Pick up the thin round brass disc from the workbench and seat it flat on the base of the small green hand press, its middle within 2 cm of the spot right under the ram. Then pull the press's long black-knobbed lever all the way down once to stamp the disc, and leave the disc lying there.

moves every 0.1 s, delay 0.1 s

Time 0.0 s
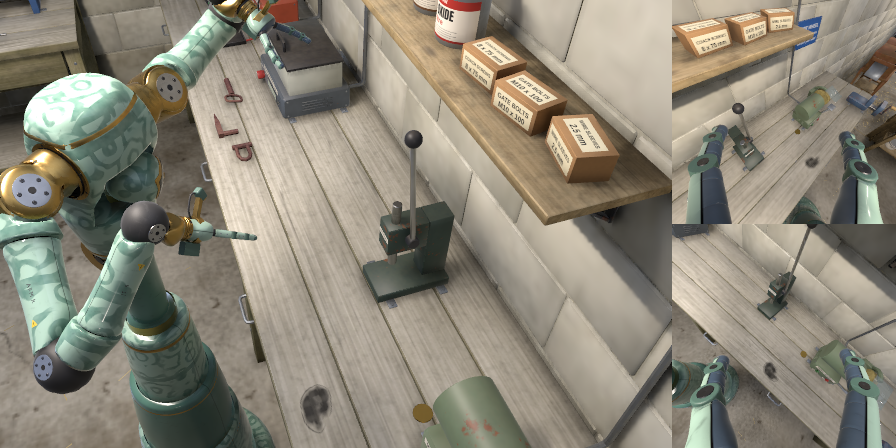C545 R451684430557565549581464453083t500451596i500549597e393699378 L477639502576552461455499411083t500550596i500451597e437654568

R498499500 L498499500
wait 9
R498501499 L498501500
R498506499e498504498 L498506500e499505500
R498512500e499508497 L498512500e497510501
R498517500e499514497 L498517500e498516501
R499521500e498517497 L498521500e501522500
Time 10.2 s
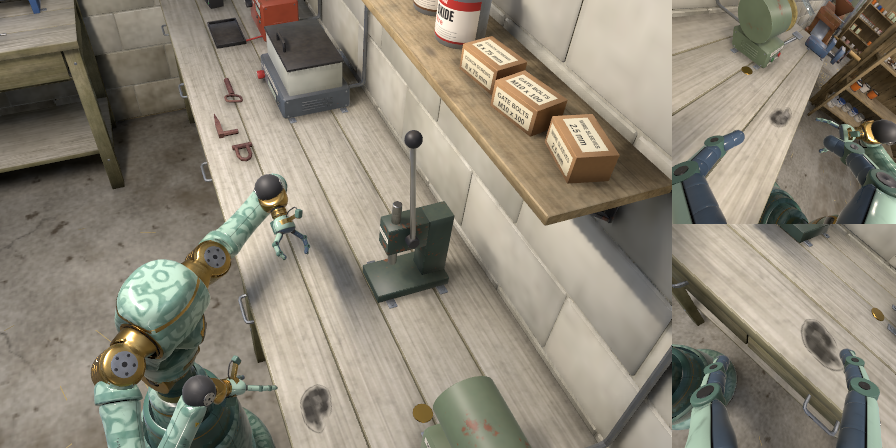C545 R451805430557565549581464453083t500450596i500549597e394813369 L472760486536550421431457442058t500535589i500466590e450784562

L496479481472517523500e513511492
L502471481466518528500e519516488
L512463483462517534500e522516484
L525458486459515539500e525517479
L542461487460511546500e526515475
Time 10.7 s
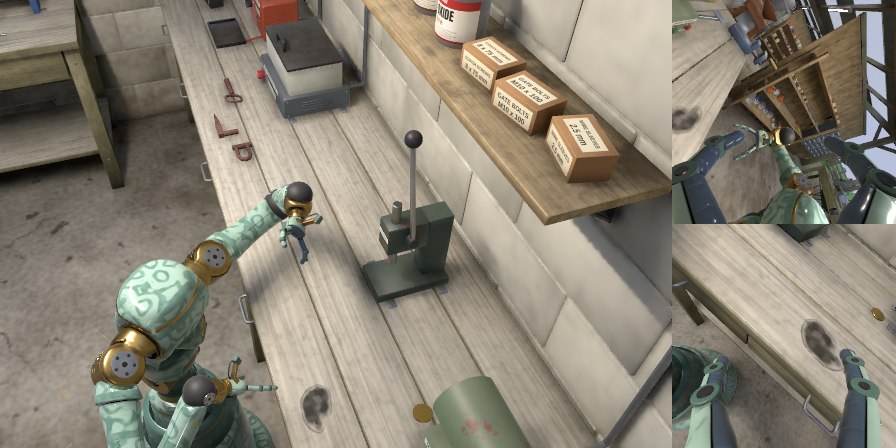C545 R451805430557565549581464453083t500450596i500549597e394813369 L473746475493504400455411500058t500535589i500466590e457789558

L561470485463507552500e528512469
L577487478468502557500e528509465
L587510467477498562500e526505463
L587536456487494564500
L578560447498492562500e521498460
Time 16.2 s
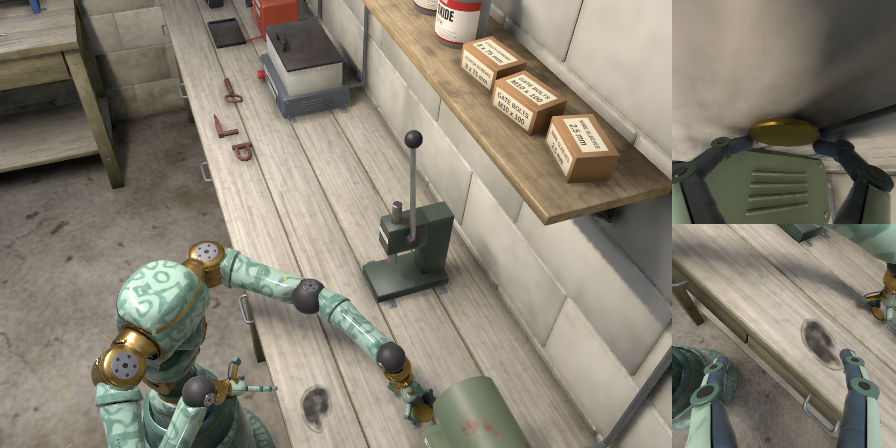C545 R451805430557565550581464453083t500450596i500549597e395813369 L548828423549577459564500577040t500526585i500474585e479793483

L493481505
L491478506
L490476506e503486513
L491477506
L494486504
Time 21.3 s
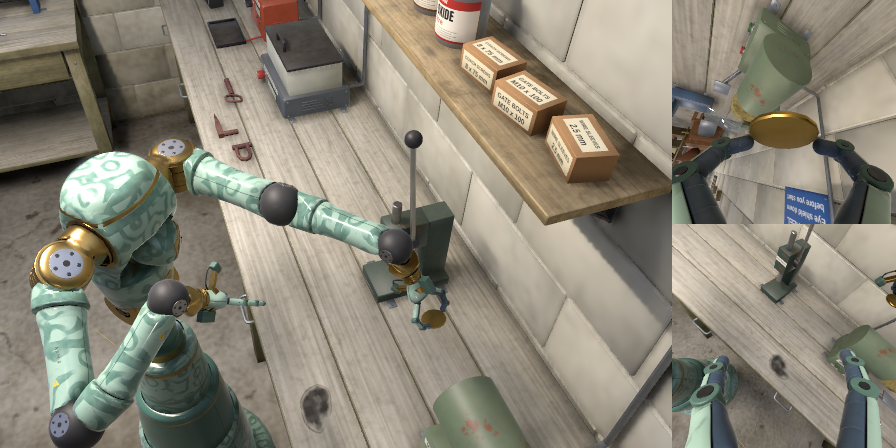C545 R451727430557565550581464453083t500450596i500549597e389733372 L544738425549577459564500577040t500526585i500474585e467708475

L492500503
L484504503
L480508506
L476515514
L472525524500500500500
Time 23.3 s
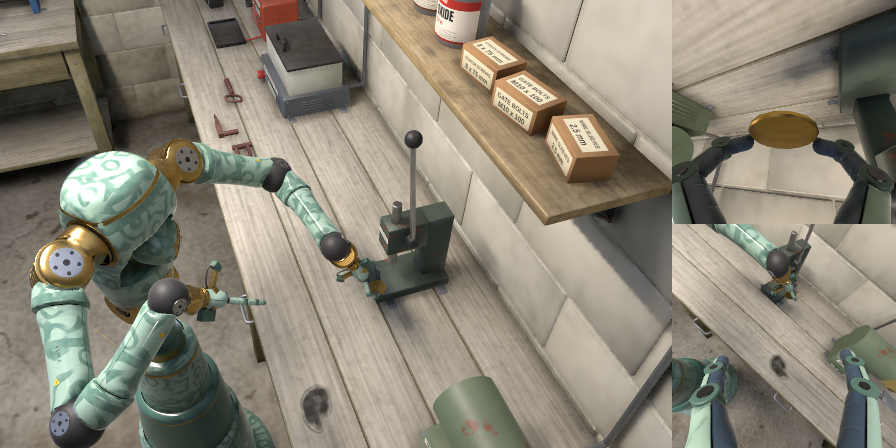C545 R451727430557565550581464453083t500450596i500549597e389733372 L522792489563577494509500600040t500526585i500474585e457745540

L500529541501487500500
L501529541500487500500
L502529540500488500500
L504526535500489501500
L505521529500490500500
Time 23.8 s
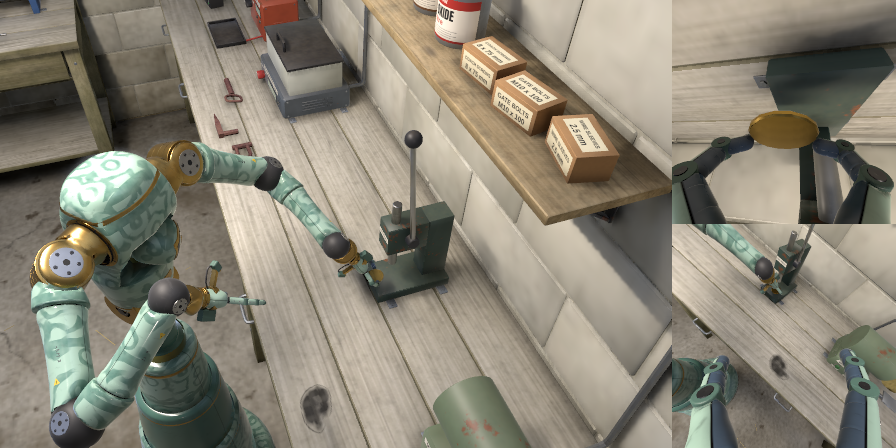C545 R451727430557565549581464453083t500450596i500549597e389733372 L523808512563577509485500599040t500526585i500474585e451748544

L508515522500493500500
L512511514500496500500
L516507509
L517504507
L512504504
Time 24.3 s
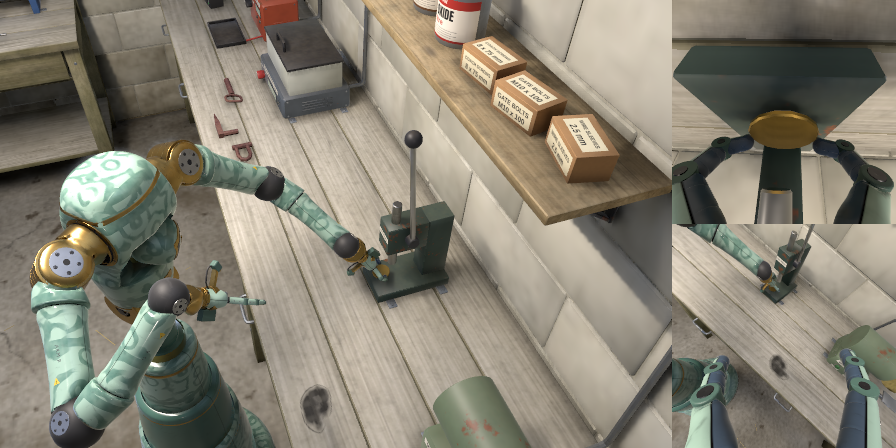C545 R451727430557565549581464453083t500450596i500549597e389733372 L529817523561578516474500596040t500526585i500474585e453751537

L505505501
L501505500
L499505501
L498504500
L498503500
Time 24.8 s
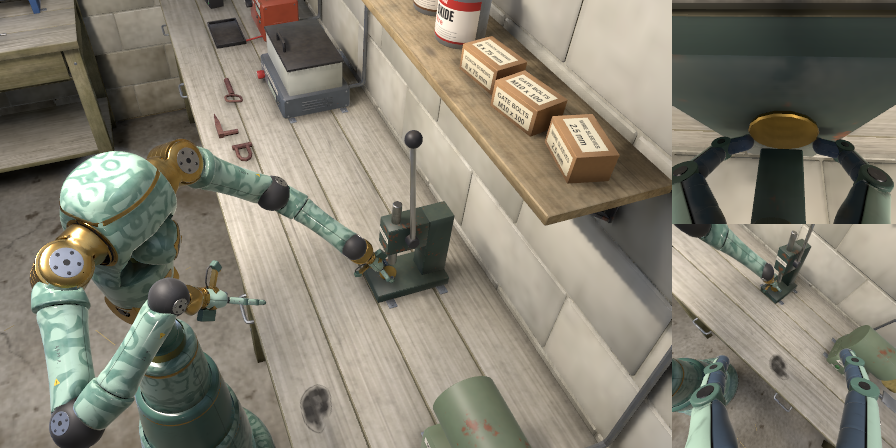C545 R451727430557565549581464453083t500450596i500549597e389733372 L533821524561578516474500597040t500526585i500474585e456752531

hold
hold
hold
L497499502t500494498i500509498
L496497503t500499500i500501500
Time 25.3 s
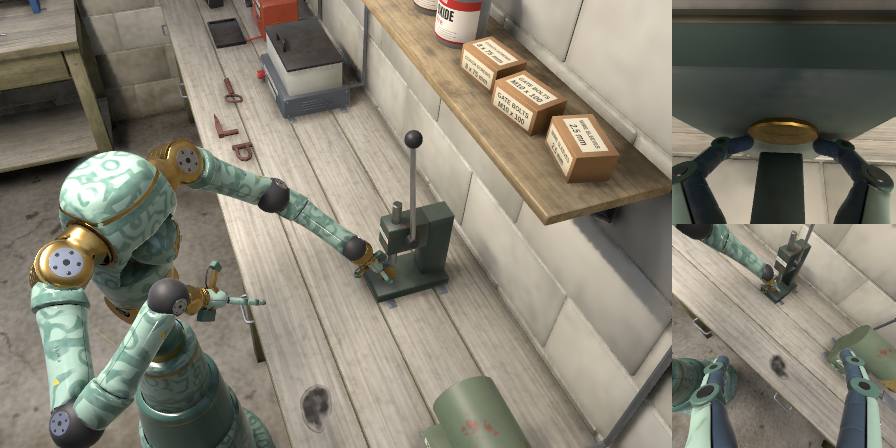C545 R451727430557565549581464453083t500450596i500549597e389733372 L533822524561578516474500597040t500526585i500474585e456753530

L495496502t500502500i500498500
L494494501t500501500i500499500
L489492497t500505501i500496502
L483490495t500508505i500492505
L475487492
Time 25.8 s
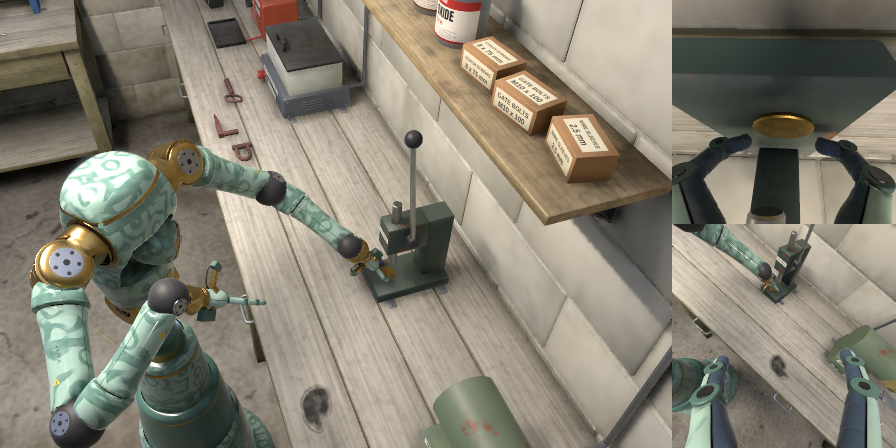C545 R451727430557565550581464453083t500450596i500549597e389733372 L530819524561578516474500597046t500529586i500472586e454752535

L469484490
L470484491i500499501
L476486492
L484491494
L492495497
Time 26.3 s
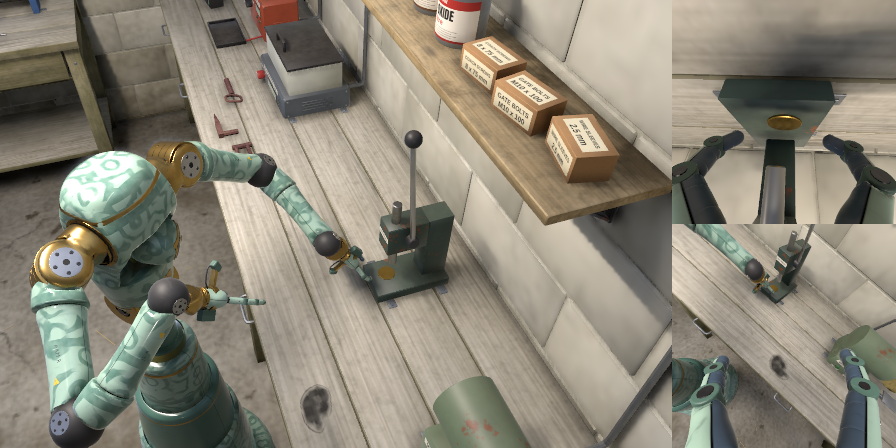C545 R451727430557565549581464453083t500450596i500549597e389733372 L516812520561578516474500596058t500534590i500466590e447748548

hold
L498499500
hold
hold
L496488499501500497500
L494475497502500493500e500488510
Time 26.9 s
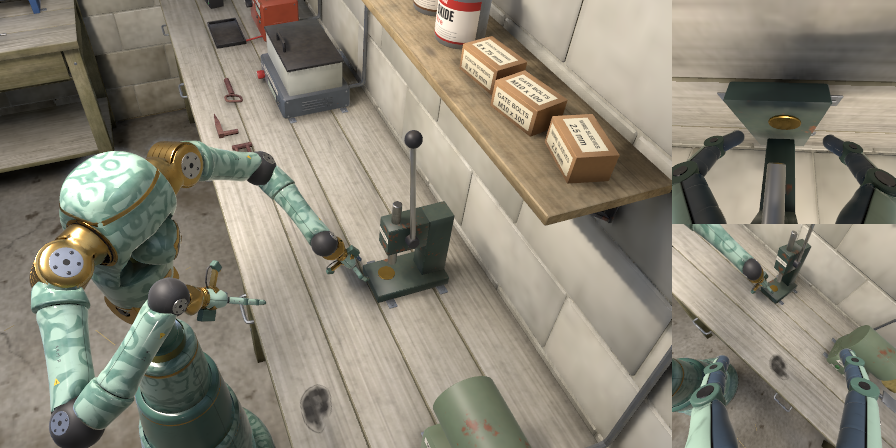C545 R451727430557565550581464453083t500450596i500549597e389733372 L515811519561577517474500596058t500534590i500466590e447748549

L492463495503500490500
L492453494504500487500
L493448493504499486500
L495448492504499486500
L497448492504500485500
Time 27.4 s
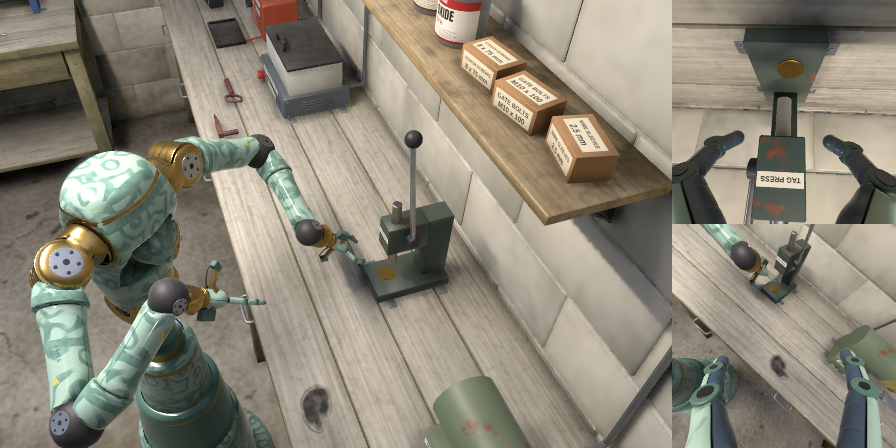C545 R451727430557565549581464453083t500450596i500549597e389733372 L512787516576561522473499596058t500534590i500466590e446739556

L498448492504500485500
L499447493504499485500
L500447493504499486500
L501448493504500486500
L502448493505500486500
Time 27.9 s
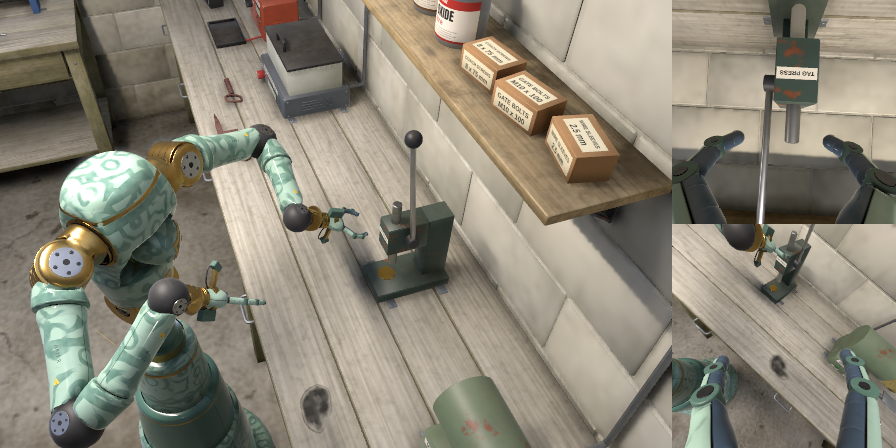C545 R451727430557565549581464453083t500450596i500549597e389733372 L512758512589536526472500596058t500534590i500466590e448733558

L504448494505500485500
L505449494504500485500
L506449495504499486500
L507448495504499486500
L510449496504500485500e511494492
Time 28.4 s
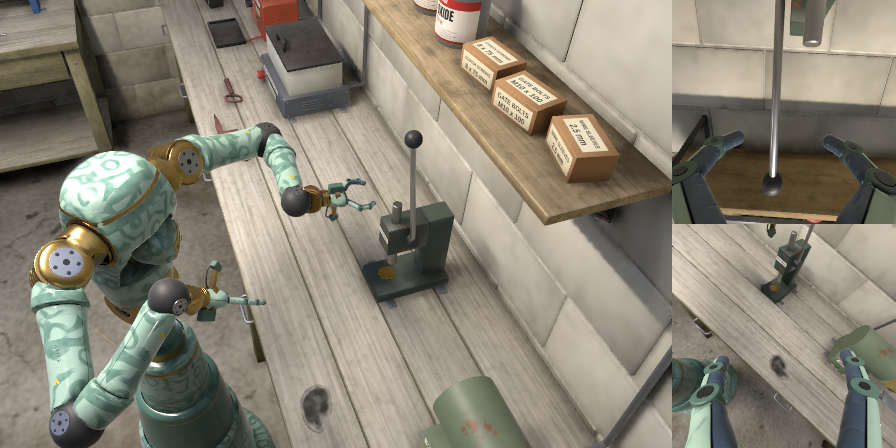C545 R451727430557565549581464453083t500450596i500549597e389733372 L515730509595509529471499596058t500534590i500466590e451731556

L513450498504500485500
L517451500504500486500
L521455502504500487500
L525464505503500491500
L528473508501500496500
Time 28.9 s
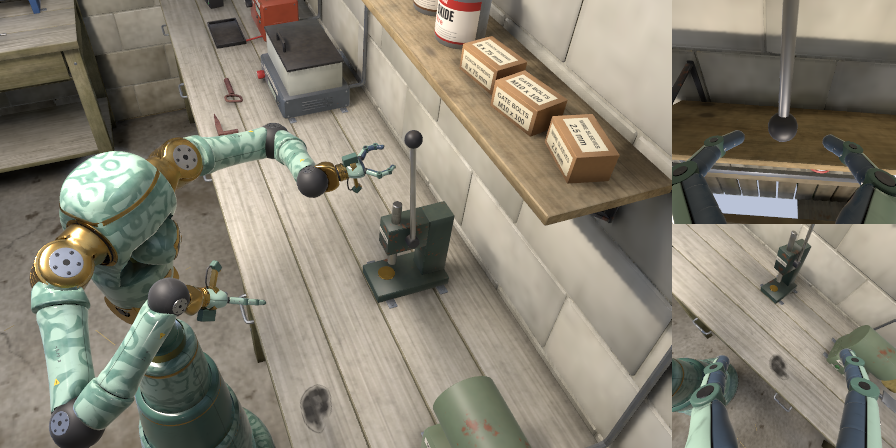C545 R451727430557565549581464453083t500450596i500549597e389733372 L525704509594482528471500596058t500534590i500466590e457728551

L528483508
L527490508500500499500t500498498i500506496
L525494508t500489495i500512495
L522495508i500511496
L515495505i500510498
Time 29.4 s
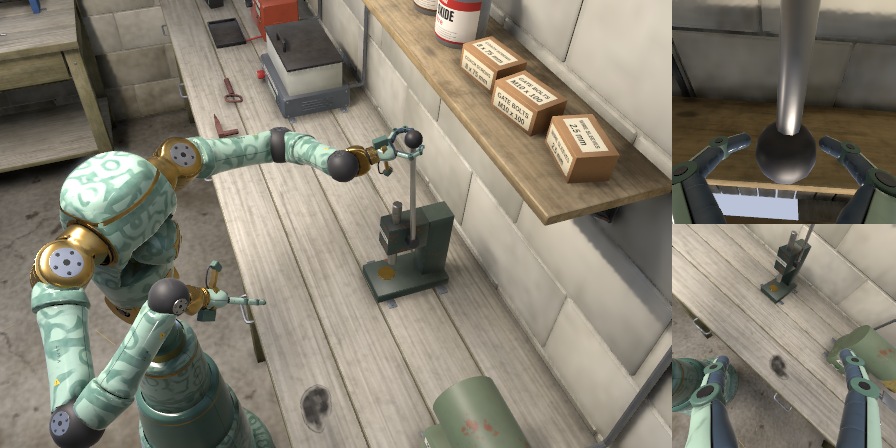C545 R451727430557565549581464453083t500450596i500549597e389733372 L541696513594479529471500596043t500528587i500474586e461727546

L509497503t500490498i500508499
L503498501t500490499
Lt500493500i500505500
L498499500t500499500i500504500
hold
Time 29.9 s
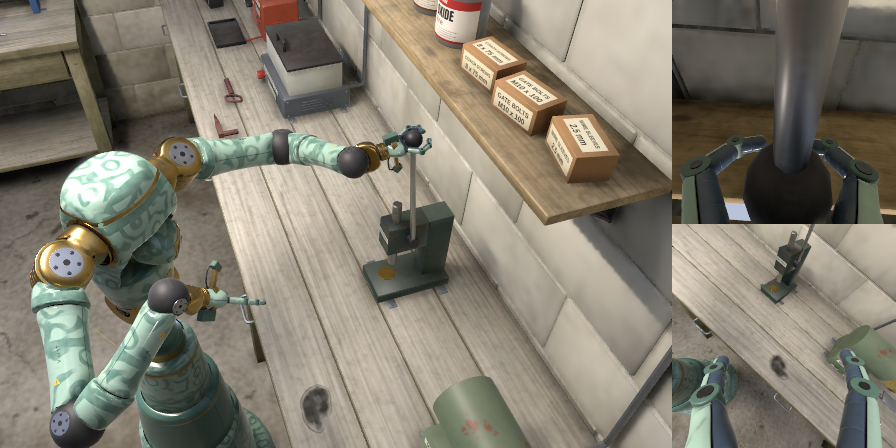C545 R451727430557565549581464453083t500450596i500549597e389733372 L545695514594479528471500596021t500515585i500483585e463727544

Lt500499500
Lt500500499i500503498
Lt500496497i500510495
Lt500499499i500503499
Lt500499501i500497502
Lt500501502
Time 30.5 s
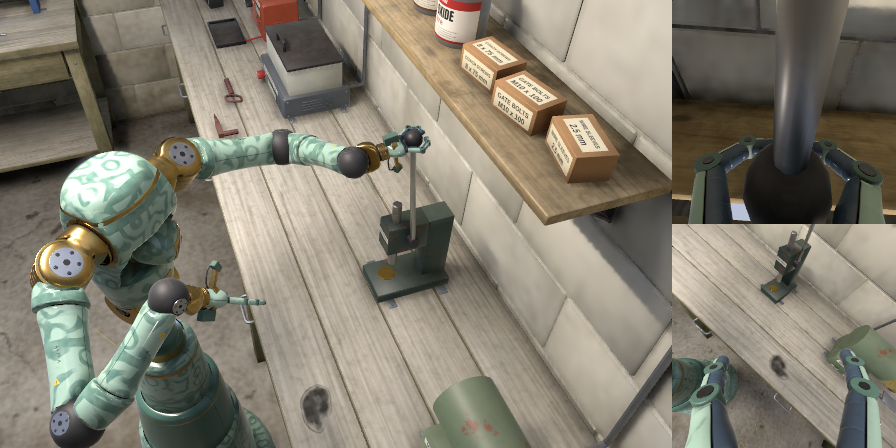C545 R451727430557565549581464453083t500450596i500549597e389733372 L545696514594479528471500596012t500514583i500491582e463727544

hold
hold
L489499496501503498500
L479500493503507496500
L469502490505510493500
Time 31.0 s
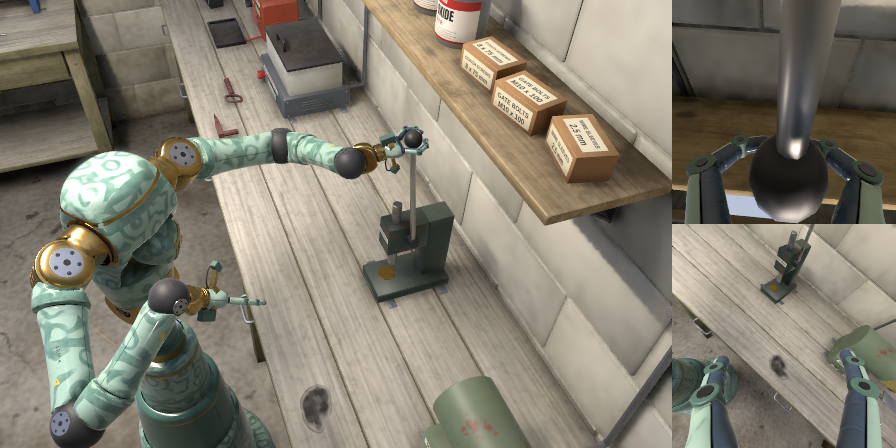C545 R451727430557565550581464453083t500450596i500549597e389733372 L543696513594477525474499597019t500515585i500486585e462727545

L462504486506513491500t500499499
L460507483507514491500
L460510483508514491500t500498499i500501499
L460512483509514492500
L461514483510513492500t500497498
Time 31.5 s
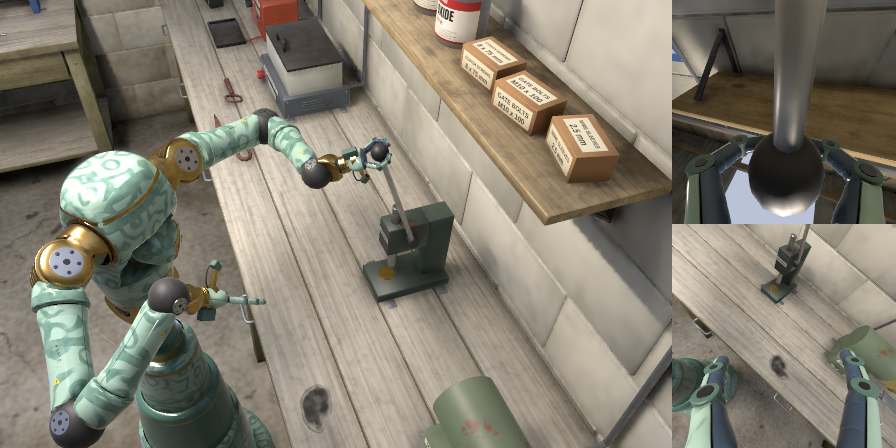C545 R451727431557565549581464453083t500450596i500549597e389733372 L523699505592461498498488599020t500516585i500485585e451722559

L462516484511512492500
L463518485512512492500t500497498
L465520485512511492500
L466522486513510492500
L467524487514510492500
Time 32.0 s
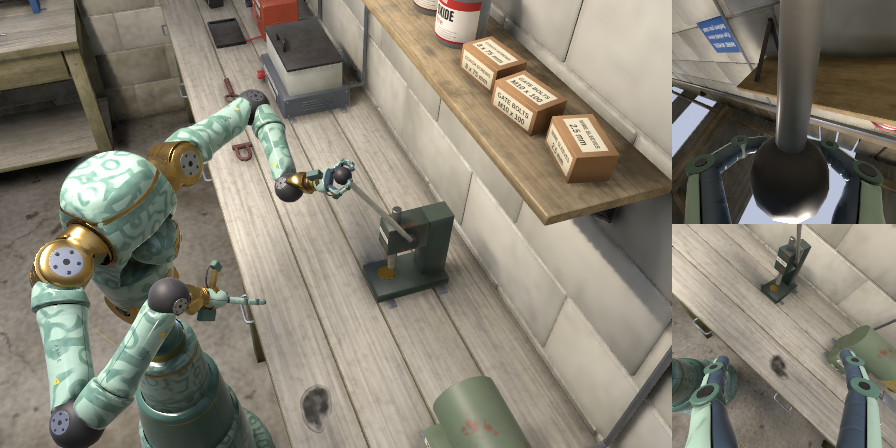C545 R451727430557565549581464453083t500450596i500549597e389733372 L503710496582452468516466593018t500515584i500486584e444713565

L468526487514509493500
L469528488514508493500t500497498
L471530488515508493500
L473531489516507493500t500497499
L475532490516506492500
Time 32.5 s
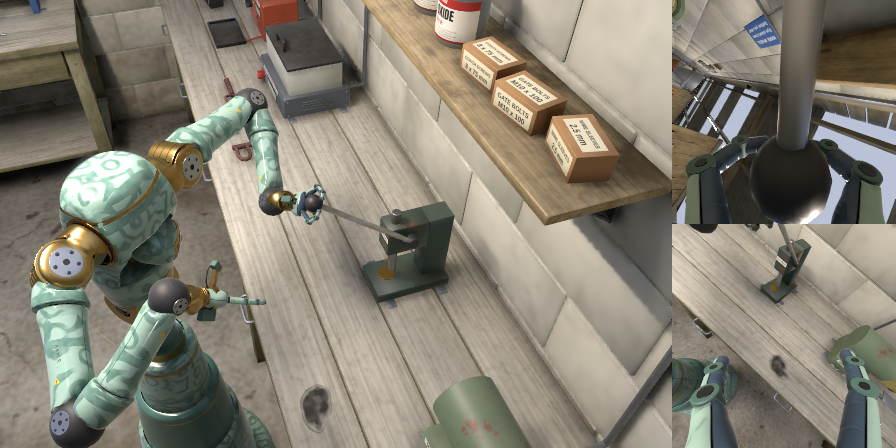C545 R451727430557565549581464453083t500450596i500549597e389733372 L487725489568455442524440576018t500515584i500486584e443712566

L477533491516505492500
L479535492516504493500
L481536493517504493500
L482537494517503493500
L484537495517502493500
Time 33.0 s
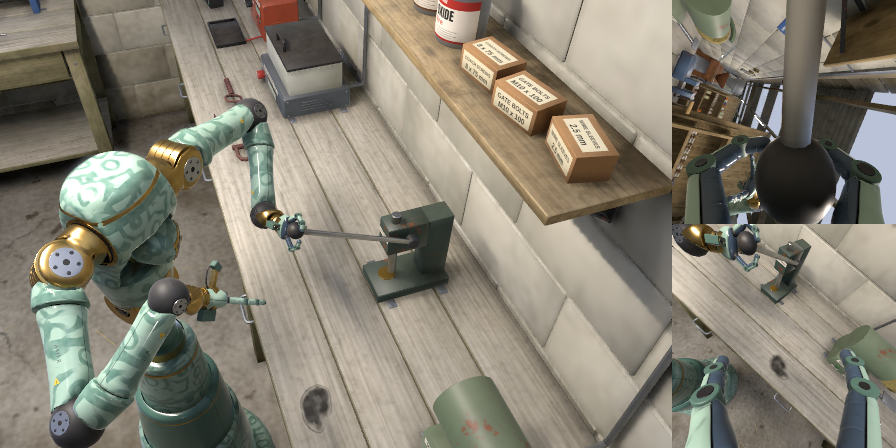C545 R451727430557565549581464453083t500450596i500549597e389733372 L476745484557468424520416551018t500515585i500486584e442719566

L487537495517501493500
L489538496517500493500
L491538498516500493500t500497498e500516495
L493538499516499493500
L495537499516498492500
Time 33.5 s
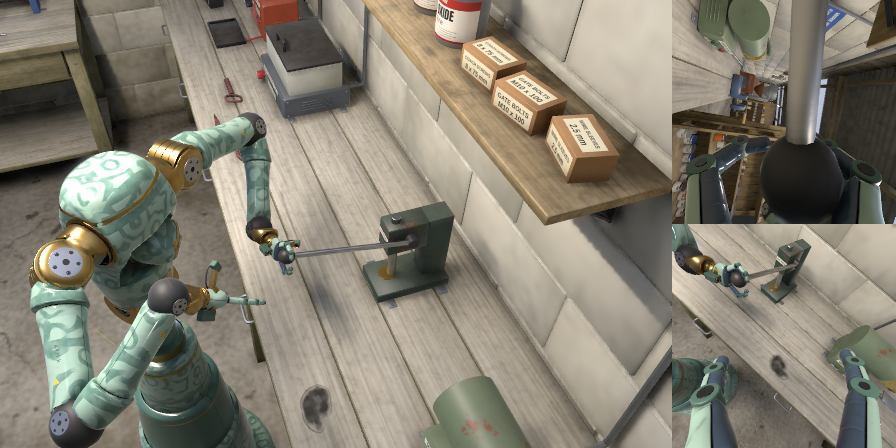C545 R451727430557565549581464453083t500450596i500549597e389733372 L471766482553486416508403521018t500515585i500486584e441729564

L496532499514498493500
L498524500510499495500
L499518500507499497500
L499513500505499497500t500497497
L499511500503499497500
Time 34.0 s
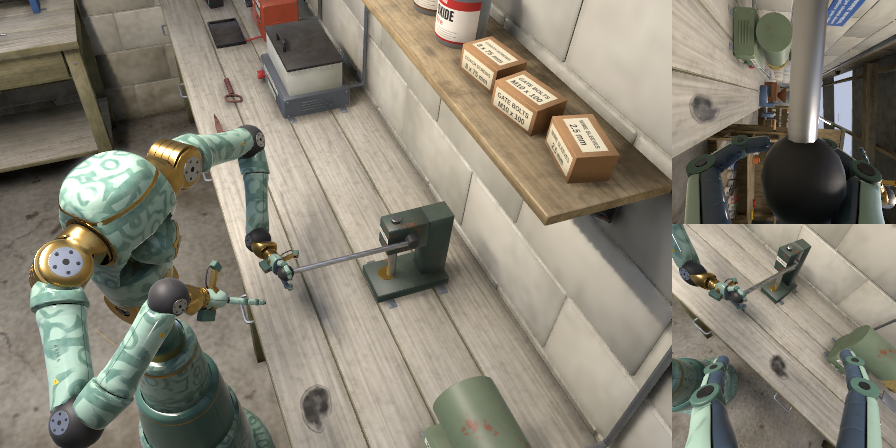C545 R451727430557565549581464453083t500450596i500549597e389733372 L470781482554498416498400501018t500515585i500486584e440736562

L500510500502499497500
L500510500501499496500t500497498
L500510501501500496500
L500508501501500497500
L500506500
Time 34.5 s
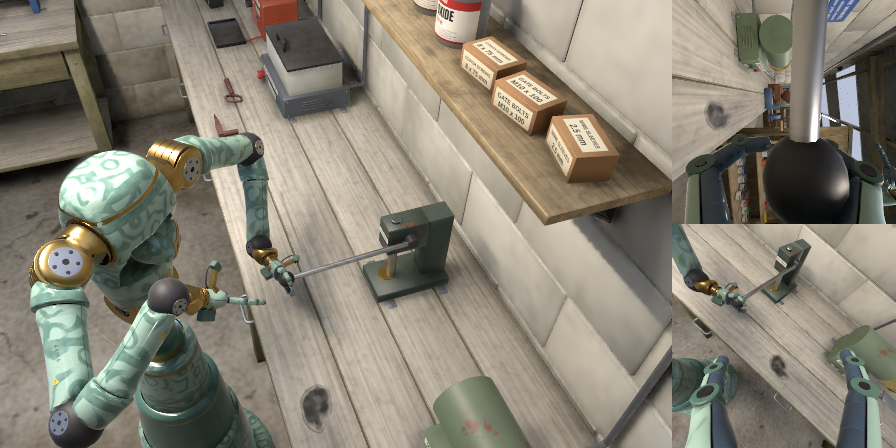C545 R451727430557565549581464453083t500450596i500549597e389733372 L470787482555498416491400496019t500516584i500486584e439741560

hold
L500503500499500499500t500494498
Lt500493498
hold
L499501500498500501500t500492497
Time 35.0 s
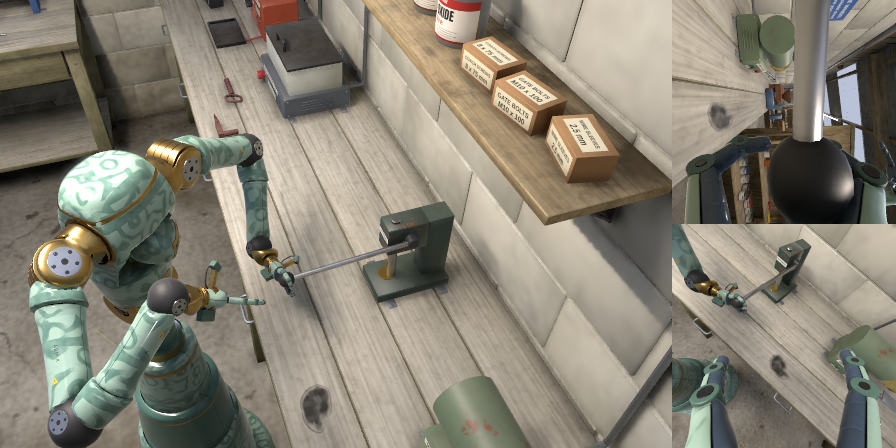C545 R451727430557565550581464453083t500450596i500549597e389733372 L470787482555498416490401495020t500517585i500486584e439741559

L499492500497500504500
L499480500495500506500t500492497
L499469500490501507500
L499462500485502508500t500495498
L501459501483502508500
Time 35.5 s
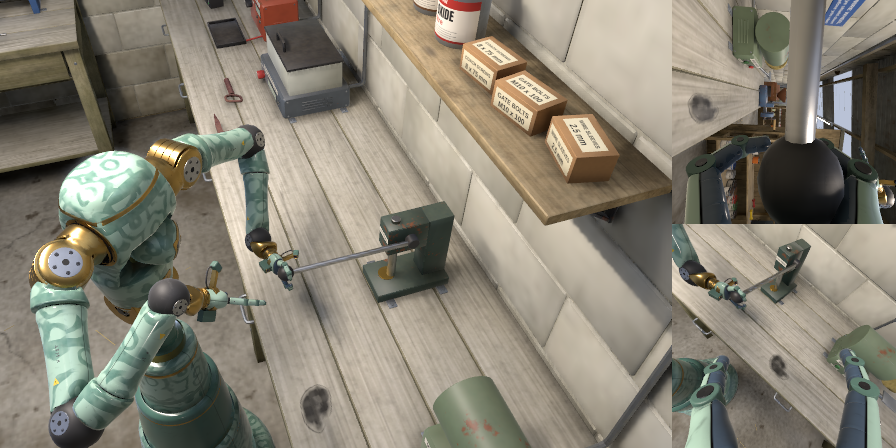C545 R451727430557565550581464453083t500450596i500549597e389733372 L470778481554496416500400505015t500512584i500486584e440736562

L503458503482502508500t500498498
L504459504482501507500t500499499
L506459504482500507500t500500499
L508459505481500507500t500501499
L509459506481499507500t500501499
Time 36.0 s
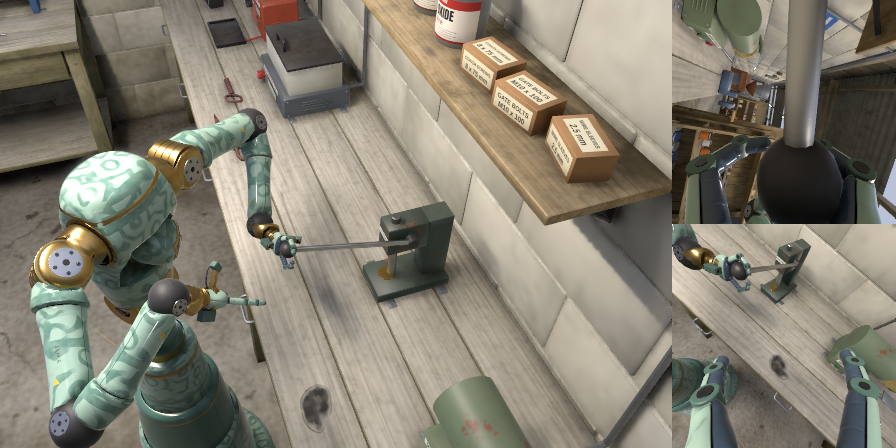C545 R451727430557565550581464453083t500450596i500549597e389733372 L473756482554478419514407535014t500511584i500486584e441726565

L511460507482498507500t500501498
L514461508482498507500t500501498
L515461509482497507500
L517462510482496507500
L519463511482495507500
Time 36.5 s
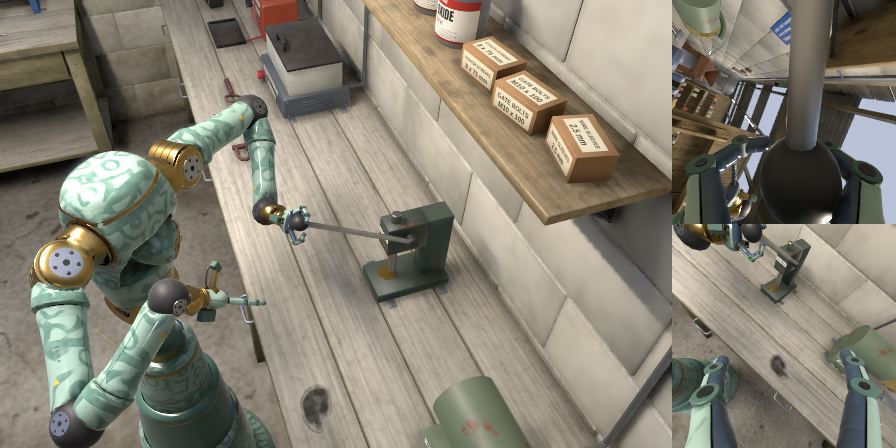C545 R451727430557565550581464453083t500450596i500549597e389733372 L481735486561461431523426563018t500515585i500486584e442717566

L520464511482494507500
L522466512483493507500
L524467512483492507500
L525468512484492507500
L527470513485491507500
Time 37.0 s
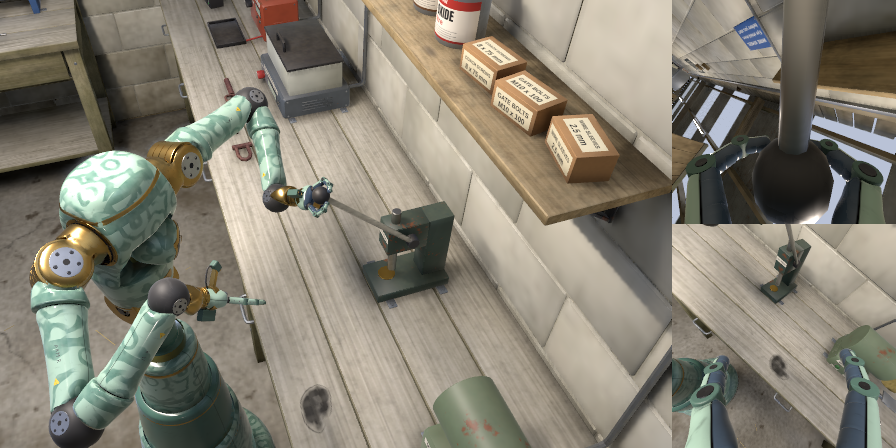C545 R451727430557565549581464453083t500450596i500549597e389733372 L495718492575453453522451585018t500515584i500486584e443712566

L529472514485490507500
L530474514485490507500
L531476514486489507500t500499499
L532477515487488508500
L533479515488488508500
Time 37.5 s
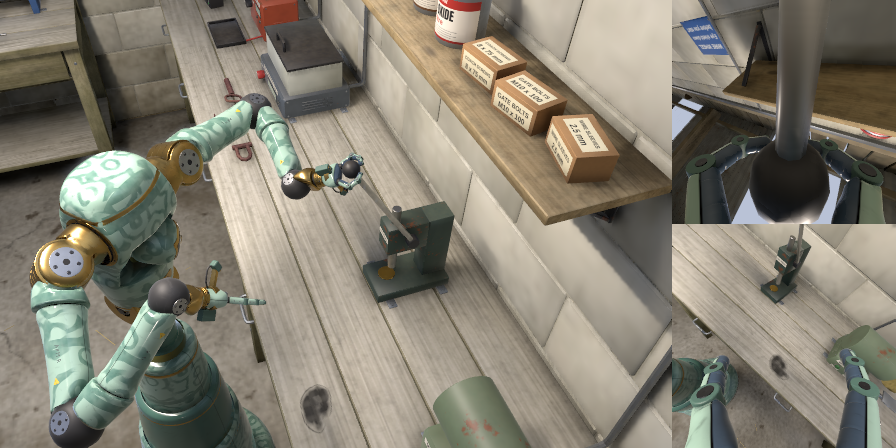C545 R451727430557565549581464453083t500450596i500549597e389733372 L513705500587455481509477597018t500515584i500486584e446715564

L533482515489487508500
L534484516490486508500
L535486516491486508500t500499500
L535489516491486509500e523511473
L534491516492486509500t500505500i500494500e523506472
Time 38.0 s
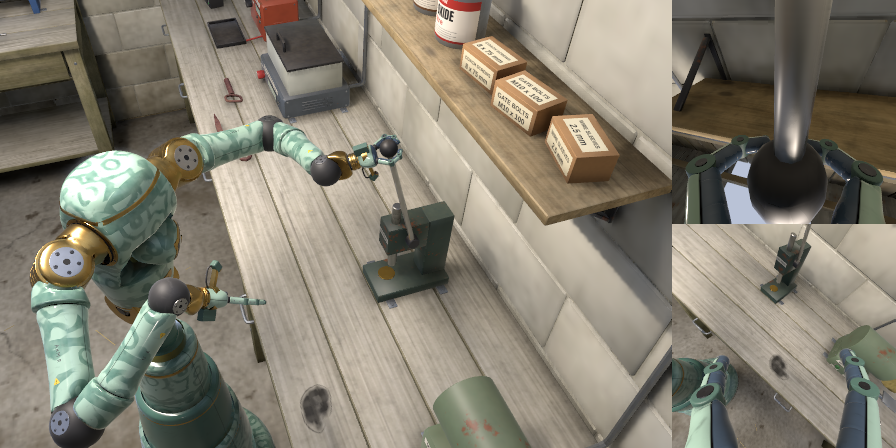C545 R451727430557565549581464453083t500450596i500549597e389733372 L533697509594469511486494599018t500515584i500486584e454725555

L528493513494488507500t500518501i500482504
L519495509496492505500t500526507i500477511
L508497505498496502500t500531508i500481510
Lt500514508i500488506
Lt500501504i500495502
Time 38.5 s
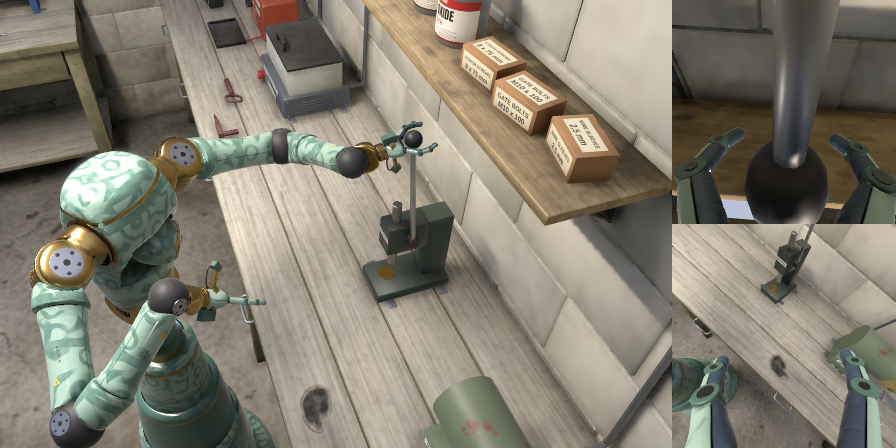C545 R451727430557565550581464453083t500450596i500549597e389733372 L545696514594479528472499596071t500545593i500463595e462727545

hold
Lt500500501i500492501
L497499499t500507501i500491501
L495499499
L492500499
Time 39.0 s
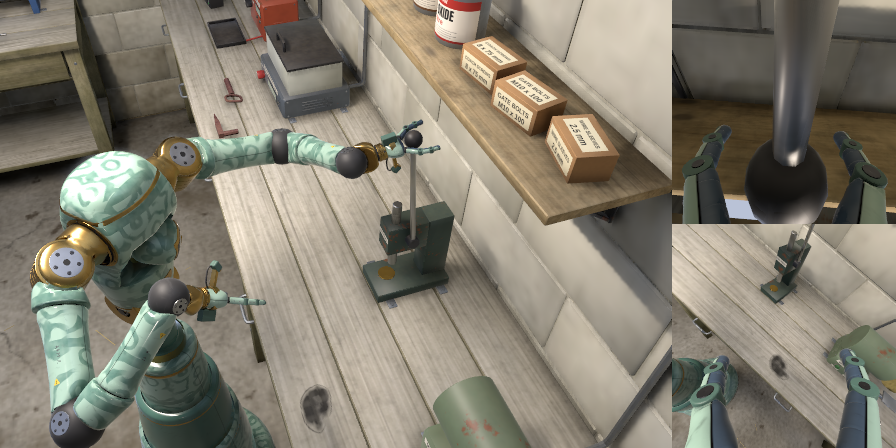C545 R451727430557565549581464453083t500450596i500549597e389733372 L544696514594479528472500596083t500547596i500452596e462727545

L489501498
L483502495500499500500
L476504493
L468505491500500500500
L461507489
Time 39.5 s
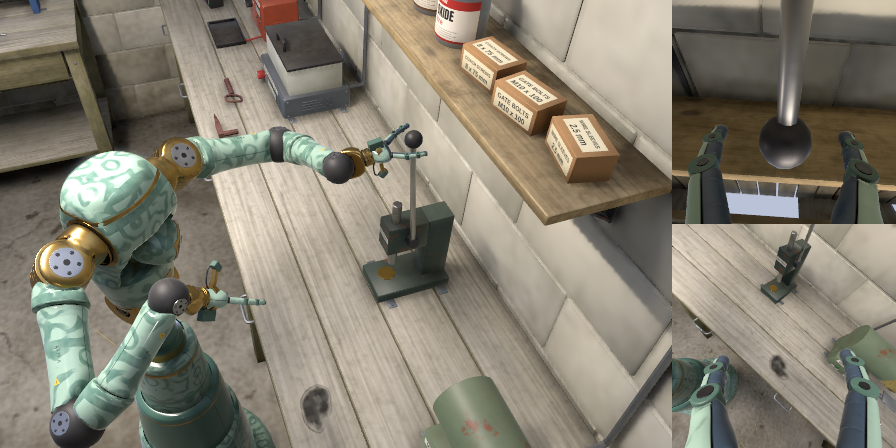C545 R451727430557565550581464453083t500450596i500549597e389733372 L536698512594479528471499596083t500549596i500451597e461727547

L458507488
L460507489
L467506491
L475505493
L486502496
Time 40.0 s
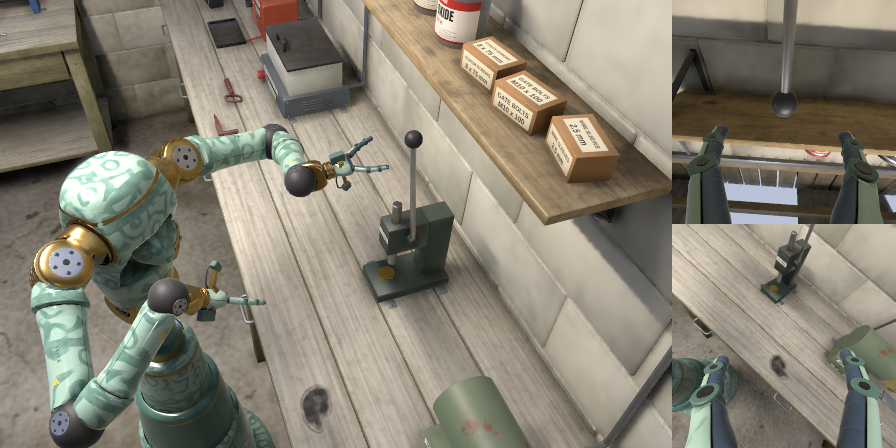C545 R451727430557565549581464453083t500450596i500549597e389733372 L516702506594479528471500596083t500549596i500451597e457728551

hold
hold
hold
hold
hold
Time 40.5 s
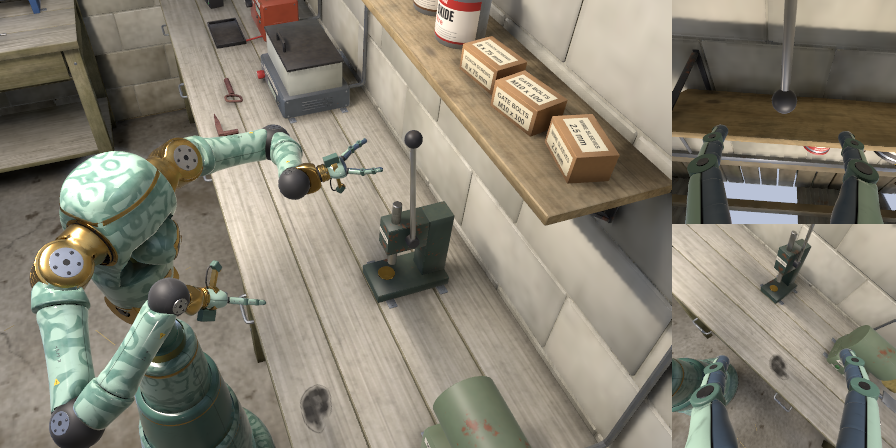C545 R451727430557565550581464453083t500450596i500549597e389733372 L514702505594479528471500596083t500549596i500451597e457729551

hold
hold
hold
hold
hold
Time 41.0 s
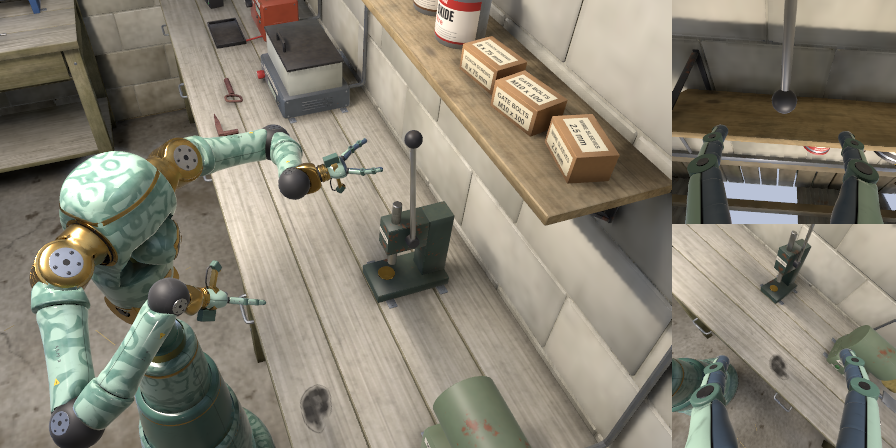C545 R451727430557565549581464453083t500450596i500549597e389733372 L514702505594479528471500596083t500549596i500451597e457729551

done
